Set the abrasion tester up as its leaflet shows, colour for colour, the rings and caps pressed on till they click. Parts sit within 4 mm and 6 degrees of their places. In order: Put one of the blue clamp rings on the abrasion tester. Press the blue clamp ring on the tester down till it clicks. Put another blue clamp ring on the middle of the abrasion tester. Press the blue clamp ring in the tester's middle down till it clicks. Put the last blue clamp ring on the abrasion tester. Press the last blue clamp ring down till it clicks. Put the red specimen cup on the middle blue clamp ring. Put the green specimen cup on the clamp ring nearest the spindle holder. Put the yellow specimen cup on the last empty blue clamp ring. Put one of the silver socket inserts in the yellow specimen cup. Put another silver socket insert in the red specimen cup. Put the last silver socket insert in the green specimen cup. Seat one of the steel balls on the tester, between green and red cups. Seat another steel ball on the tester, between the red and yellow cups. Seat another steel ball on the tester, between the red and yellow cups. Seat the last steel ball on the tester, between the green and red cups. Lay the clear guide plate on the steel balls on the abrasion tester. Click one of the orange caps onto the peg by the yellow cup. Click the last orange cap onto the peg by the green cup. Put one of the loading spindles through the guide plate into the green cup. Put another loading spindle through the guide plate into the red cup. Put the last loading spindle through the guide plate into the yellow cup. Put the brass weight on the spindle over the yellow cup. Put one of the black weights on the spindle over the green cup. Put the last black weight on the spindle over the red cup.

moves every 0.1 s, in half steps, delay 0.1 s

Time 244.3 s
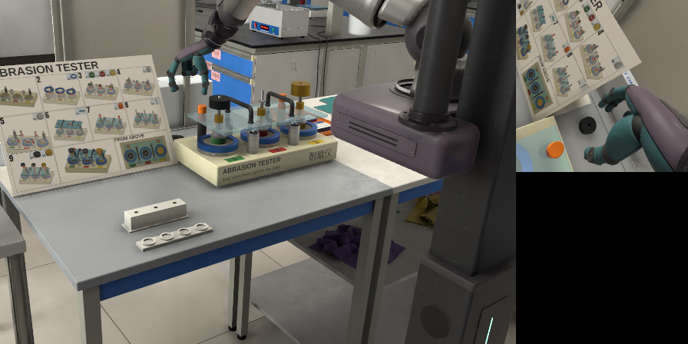C523 R458607629501600499406501535069t515505625i524588625m506589625r490540566l479539560e512516549

R454598565504548502500
R464606554504548502500
R474608539502546501500
R482604527502542501500
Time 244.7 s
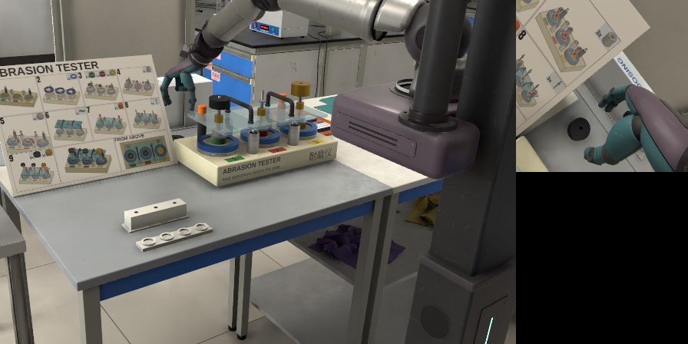C523 R451623639501600500418501557069t515505625i524588625m506589625r490540566l479539560e509535552

R491592516502536501500
R495576507502528501500
R499550502501518503500
hold
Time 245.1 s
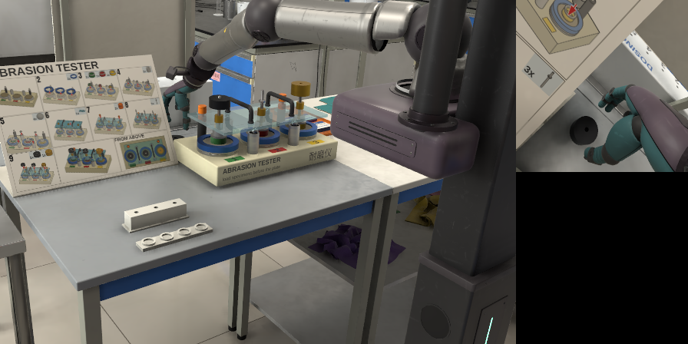C523 R450636641501600500429501570069t515505625i524588625m506589625r490540566l479539560e509548552

hold
hold
hold
R503516499t500505500i500494500m500495500
R502532501
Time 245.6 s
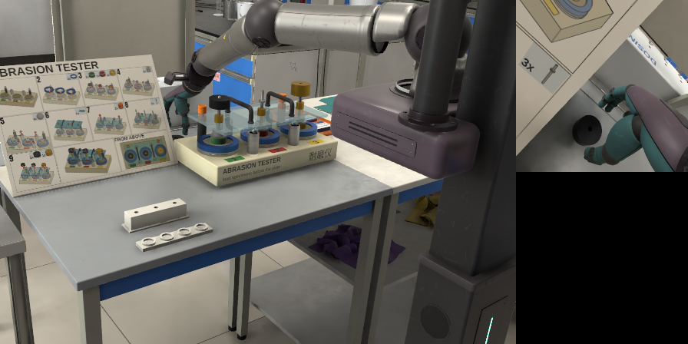C523 R450637641500600500430500571069t515505625i524588625m506589625r490540566l479539560e509549552

R504544502501502498500i500494500m500495500
R503546499t500504500i500495500m500495500
R503538499t500504500i500495500m500495500
R503528499502500501500t500504500i500495500m500495500
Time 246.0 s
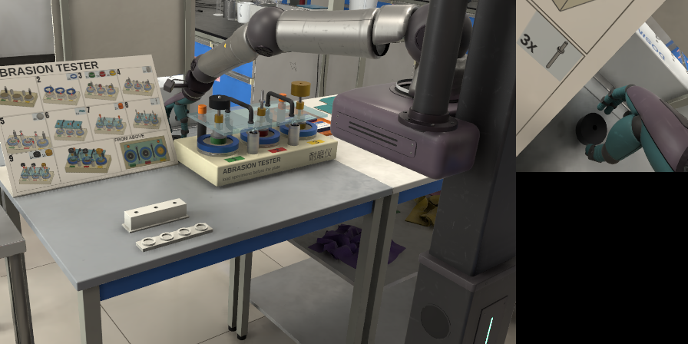C523 R449644641501600500430501572055t515510625i524580625m506582625r490540566l479539560e511555554

R504516500t500504500i500495500m500495500
Rt500499500i500495500m500495500
Ri500495500m500495500
Ri500501500m500495500
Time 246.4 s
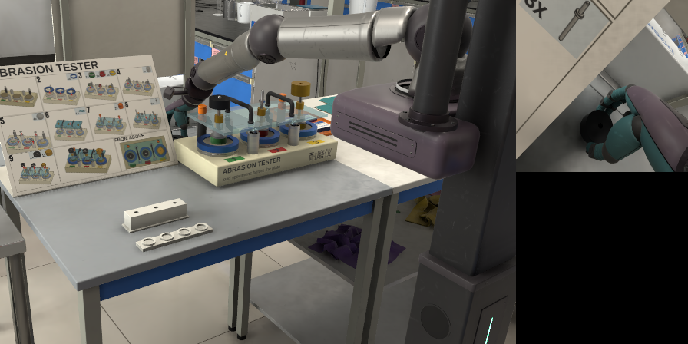C523 R449646641500600501430500572049t515512625i524576625m506576625r490540566l479539560e511557554

Rt500501500i499500500m500499500
Rt500509499i499496499m500498499r500500499l500500499
Rt501517498i499492499m500494498r500500497l501500497
Rt501521497i499489498m500490497
Rr500500497l501501497
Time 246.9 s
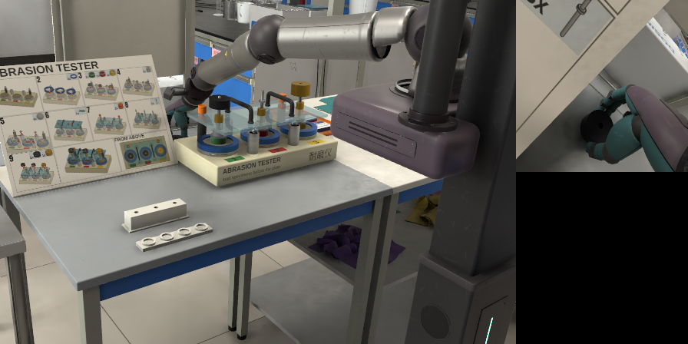C523 R449647641500600501430500572046t515513624i523575625m506574625r490540564l479539558e511557554

Rt501521497i499488498m499489497r500500497l501500497
Rl500500498
Rr500500497l500500498
R505488498
R505474498m500490497r500500497l500501498
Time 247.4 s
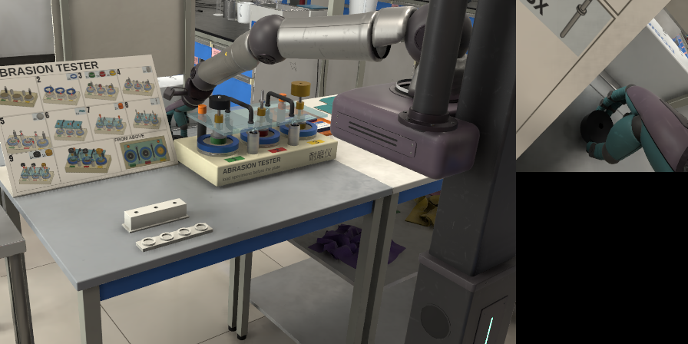C523 R449647641500600501430500572045t515513624i524574625m506573625r491540561l479539554e511557554

R505448498500496500500
R506420496500492500500
R518394495500488500500r499501499l500501499
R529378488500484500500
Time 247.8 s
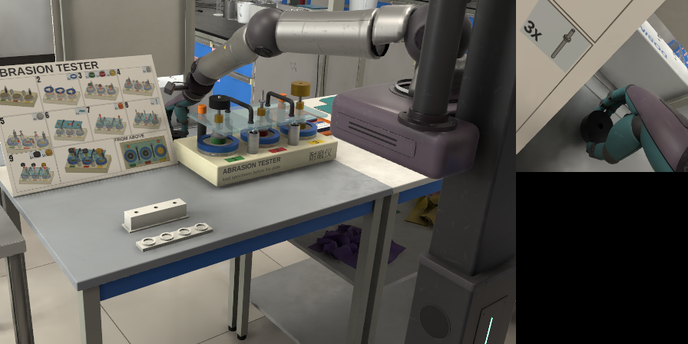C523 R450640641501600501429500570045t515513624i524574625m506573625r491540558l479540552e509548552

R547370483500482500500
R562374477500482500500r500501499l500501499
R576382470497482501500
R589392464497480501500e525366482
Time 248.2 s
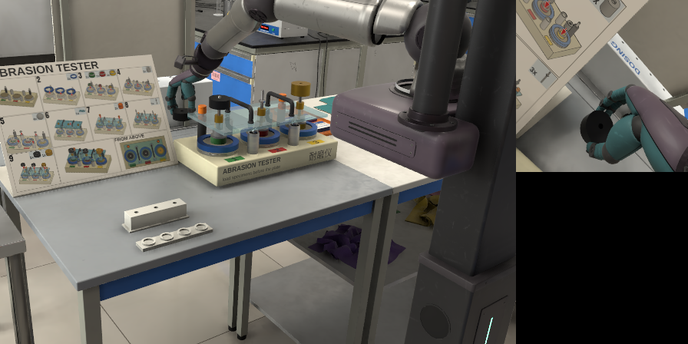C523 R456621639500600501423499564045t515513624i524573625m506573625r490541557l478541551e508527548

R602402461498480499500r500502499e534372486
R611412459498480499500
R619422457498480499500
R621428456498482499500
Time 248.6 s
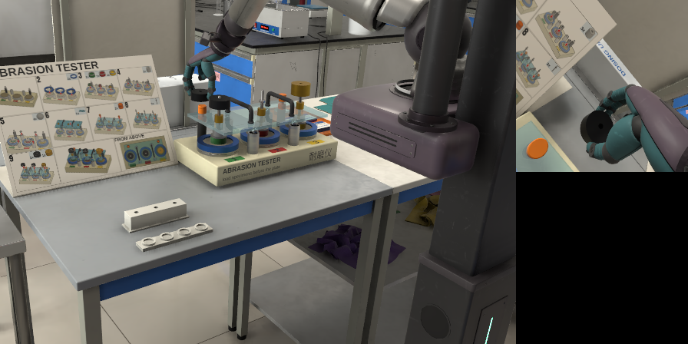C523 R469608634500600501417500556045t515513624i524573625m506573625r490543556l478542551e512512546

R623434457498482499500
R623436457500482500500
R618440459500482500500
R608446462498484499500
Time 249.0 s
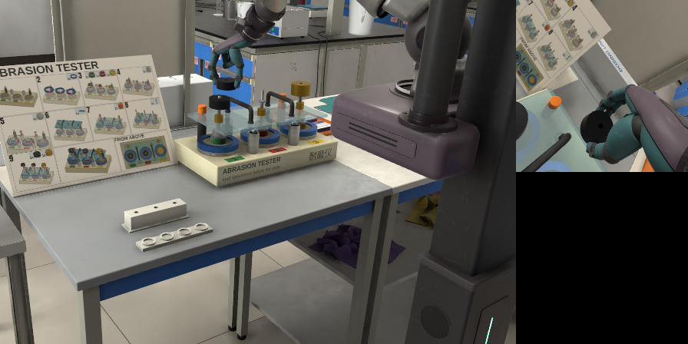C523 R489597626500600501412499547045t515513624i524573625m506573625r490543556l478542551e522493543

R592460468498486499500
R574480475498488499500
R553494484
hold
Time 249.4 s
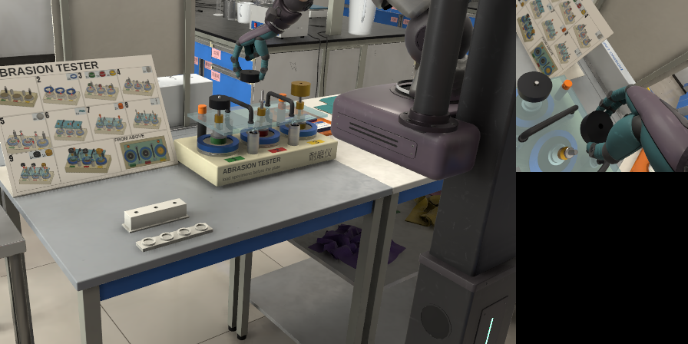C523 R503591621500600501408500540045t515513624i524573625m506573625r490543556l478542551e527487543

R517500496
R508498497500498500500
hold
hold
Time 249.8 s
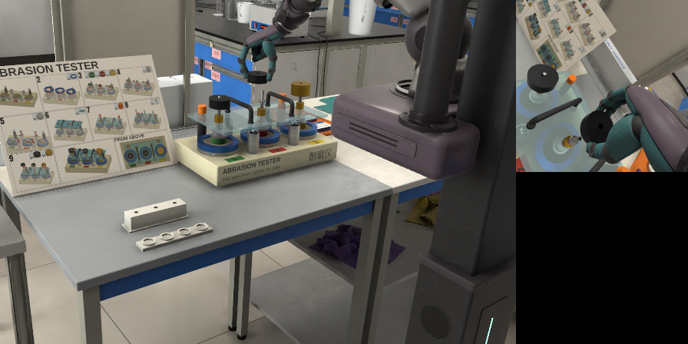C523 R505592620500600501408500539045t515513624i524573625m506573625r490543556l478542551e528487543

hold
R503498497
R507500494498500499500
R508502491
R511502490
R511504490498500499500
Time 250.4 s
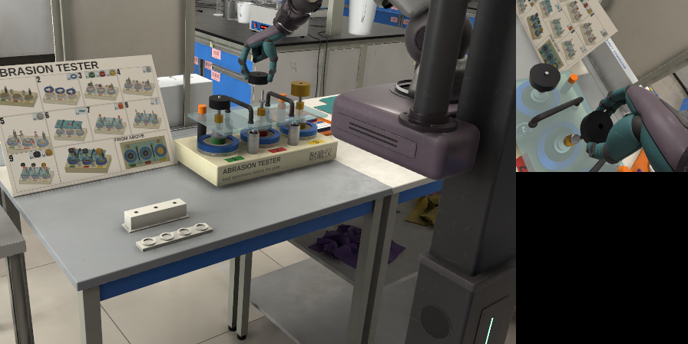C523 R506592620500600500408500539045t515513624i524573625m506573625r490543556l478542551e528487543

R511504490
R512504488498500499500
R512504488498500499500
R512504488
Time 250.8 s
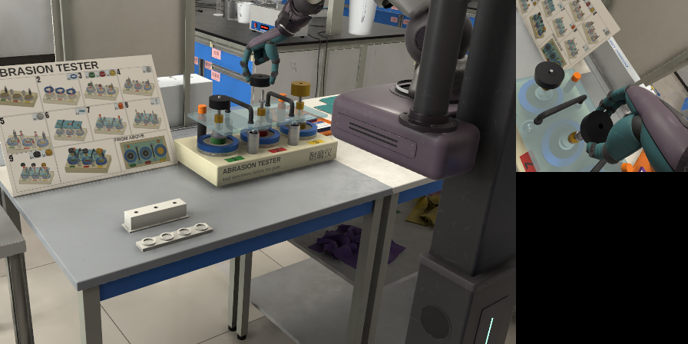C523 R507593618501600499408501539045t515513624i524573625m506573625r490543556l478542551e528486543

R512504488
R511504490
R509506493
R506508496
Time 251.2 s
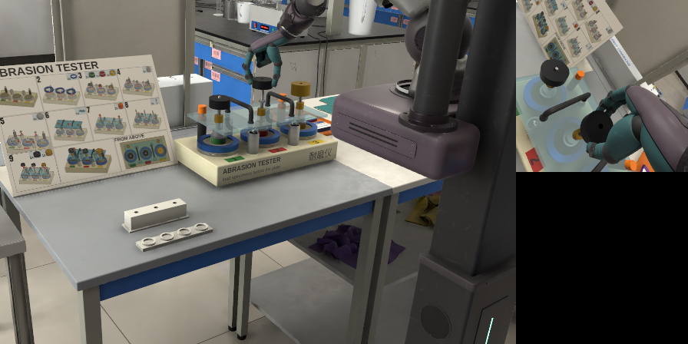C523 R509595616501600499408502539045t515513624i524573625m506573625r490543556l478542551e528486543

R503510497
R503512497
R503512499
R504514500
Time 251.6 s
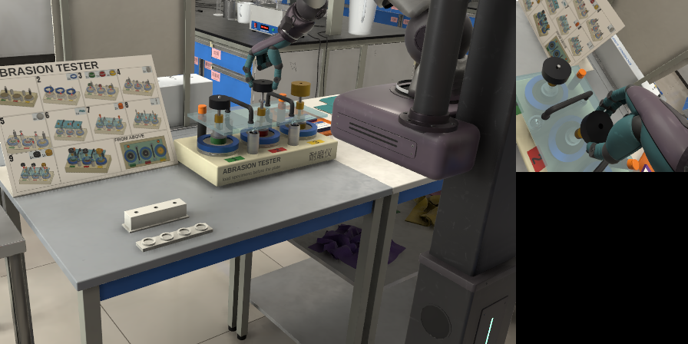C523 R509597616501600499408502539045t515513624i524573625m506573625r490543556l478542551e528487544

R503512499
R503512499t500522497m501491498
R503512499
R504514500
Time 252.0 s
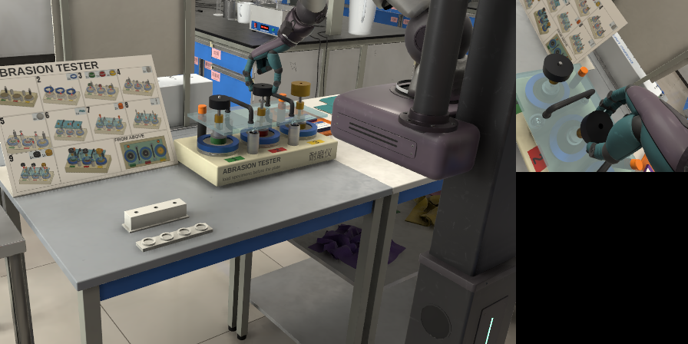C523 R509599616501600499408502539045t515513624i524573625m506573625r490543556l478542551e528488545

R504514500
R503512499t503521497m499490497
R503512499
hold
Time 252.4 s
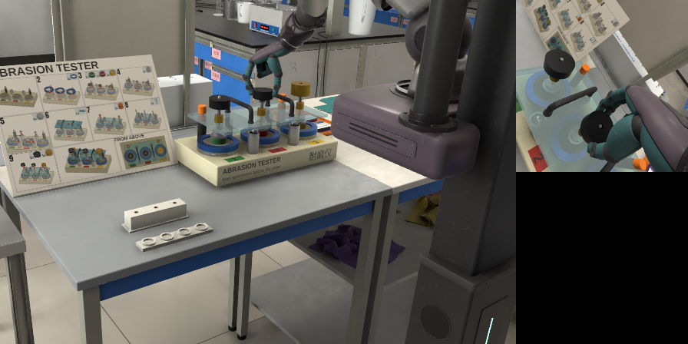C523 R509602616501600498408502539045t514513624i524574625m507573626r490543556l478542551e527490546

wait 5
R501498498
hold
hold
R503500499
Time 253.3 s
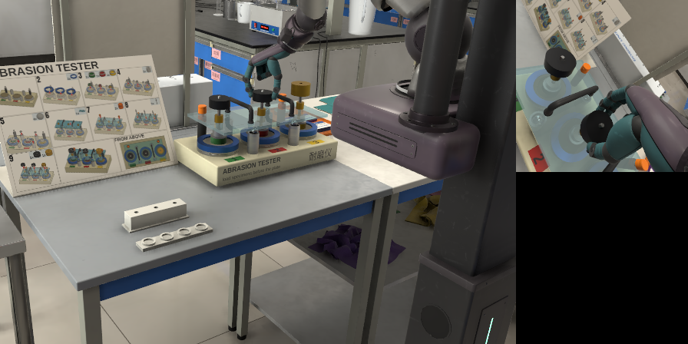C523 R509603616501600499408501539045t514513625i524574625m506573625r490543556l478542551e527490546

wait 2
R505504498t502515498i499492498m500493498
R506504496t501504500i500498500m500498500
Rt500499500i500501500m500501500
R506504496t500497500i500503500m500503500
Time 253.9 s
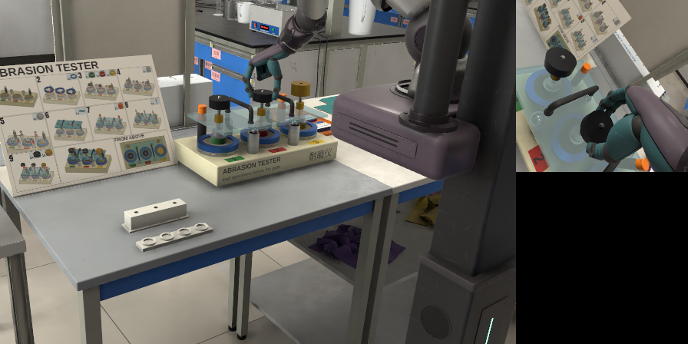C523 R509603616501600499408501539047t515512625i524574625m506573625r490543556l478542551e527490547

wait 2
Rt500502500
hold
Rt500496500i500508500m500509500r500499502l500499501
Rt500484500i500520500m500521500r500498504l500498504
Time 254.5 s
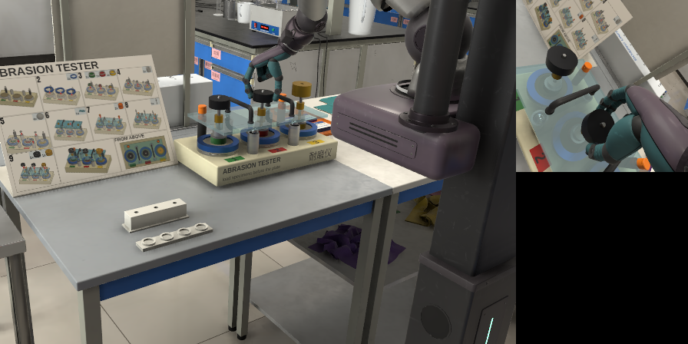C523 R510604616501600499408502539051t515511625i524577625m506576625r490543556l478542551e527490547

R503494499t500477498i500526499m500528500r500497505l501497504
R503478499r500499506l501499505
R504460500500502500500
R509436499500508500500i500503500r500500504l500500503
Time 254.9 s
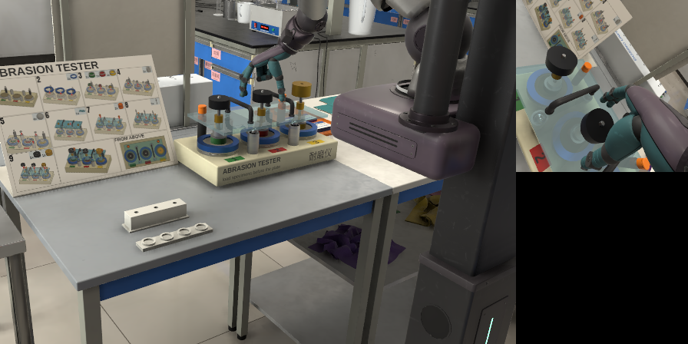C523 R510602616501600499408502539096t515489623i524604625m506605626r490540562l479539556e527489546

R518418499500516500500
R538404499500524500500r500500502l500500502e524444445
R557398499502530501500
R577404498502532501500
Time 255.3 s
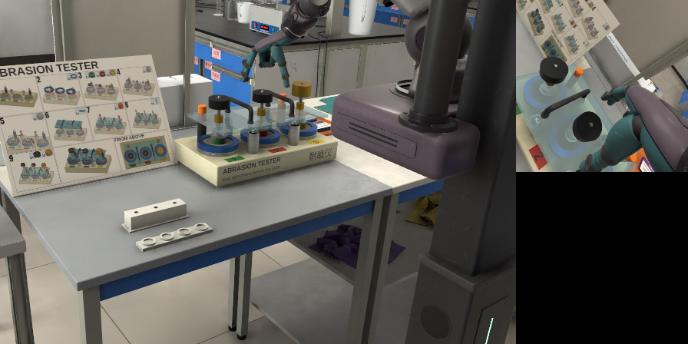C523 R513590616501600499411502546096t515488623i524606624m506606625r490540565l478539559e531481538

R590414498502532501500
R594428499500530500500
R588438499500526500500
R574450499500522500500
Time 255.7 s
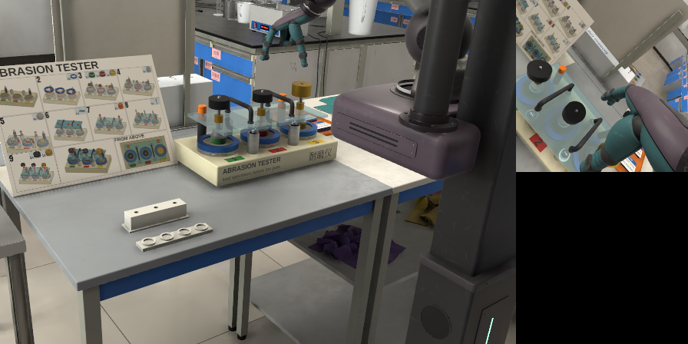C523 R525577615500600499420501561096t515488623i524606624m506606625r490541566l478539559e538473531

R560460497500518500500
R542474498500512500500
hold
hold
